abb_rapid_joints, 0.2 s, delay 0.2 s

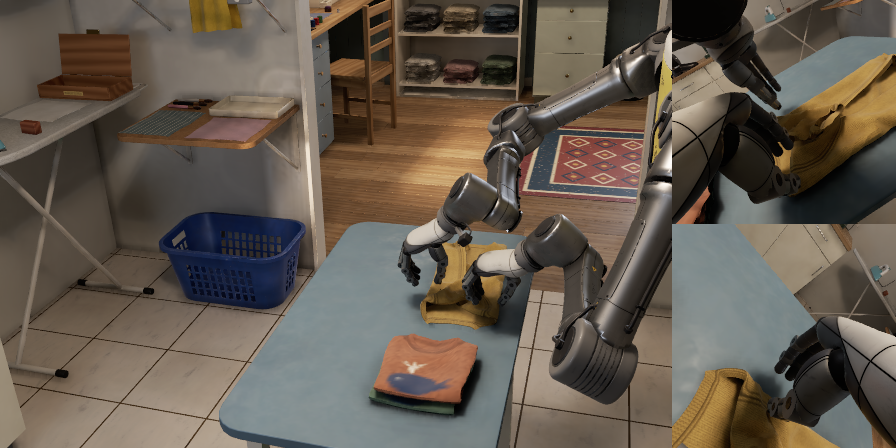R joints 58 19 -85 103 24 -95 90, 557 37 870, -5 -20 -98, 100 5 -6, 31, tips 15 27 134, 25 74 135, 6 74 136, -11 75 132. L joints 19 40 -77 130 -18 -77 88, 415 59 860, 12 -21 -97, -98 10 -15, 31, tips 15 -27 134, 24 -74 136, 7 -74 135, -11 -75 132. Torso joints 806. Base. Camera 219 1484 1703, 32 -85 -42, -94 -32 -5
T_ROB_R: MoveAbsJ [57.7,19.5,-85.3,103.0,23.7,-95.2,90.5], vmax, fine, tool0;
T_ROB_R: g_MoveTo 30.9;
T_ROB_R: Set_thumb [14.7,27.0,134.4];
T_ROB_R: Set_index [24.7,74.0,135.2];
T_ROB_R: Set_middle [6.2,74.3,135.6];
T_ROB_R: Set_ring [-11.1,75.4,131.5];
T_ROB_L: MoveAbsJ [19.3,39.8,-77.5,130.4,-18.0,-76.8,88.3], vmax, fine, tool0;
T_ROB_L: g_MoveTo 30.6;
T_ROB_L: Set_thumb [14.7,-27.2,134.1];
T_ROB_L: Set_index [24.5,-73.9,135.6];
T_ROB_L: Set_middle [6.6,-74.2,135.3];
T_ROB_L: Set_ring [-11.1,-74.7,131.8];
Set_torso [806.2];
Set_base [0.0,0.0,0.0];

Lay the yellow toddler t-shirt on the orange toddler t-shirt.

T_ROB_R: MoveAbsJ [57.4,14.7,-86.4,97.6,23.3,-97.5,92.3], vmax, fine, tool0;
T_ROB_R: g_MoveTo 30.5;
T_ROB_R: Set_thumb [14.3,27.5,134.5];
T_ROB_R: Set_index [24.6,74.1,135.2];
T_ROB_R: Set_middle [6.2,75.1,135.8];
T_ROB_R: Set_ring [-11.1,75.5,131.5];
T_ROB_L: MoveAbsJ [17.5,39.3,-77.2,128.7,-20.5,-75.2,90.5], vmax, fine, tool0;
T_ROB_L: Set_thumb [15.2,-27.0,134.2];
